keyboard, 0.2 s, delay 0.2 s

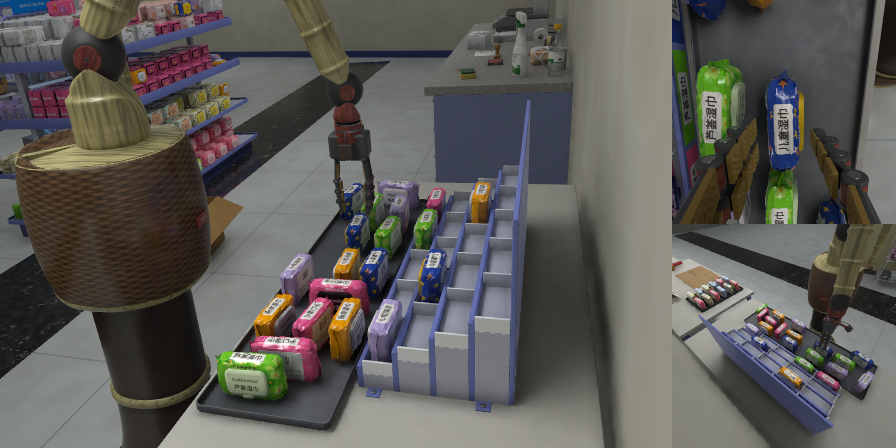R -6 553 1374, 0 100 0, -97 0 25, 52. Base. Camera 678, -4 40 92, 100 10 0

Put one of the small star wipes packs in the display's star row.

> f18
